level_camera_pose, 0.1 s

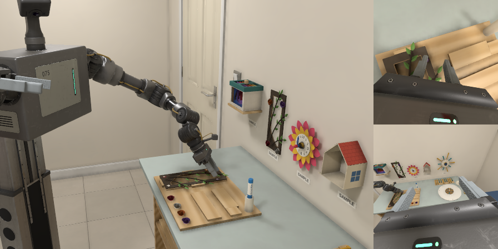R -309 165 720, 96 19 21, 24 -15 -96, 110. L 128 697 1375, 56 82 -13, -22 0 -97, 39. Base. Camera 770, 0 33 94, 100 0 0
R423541430596519521524485404110 L532674594556582487478500403039 B500500500

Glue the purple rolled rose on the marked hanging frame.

L527674582555582485474500403039
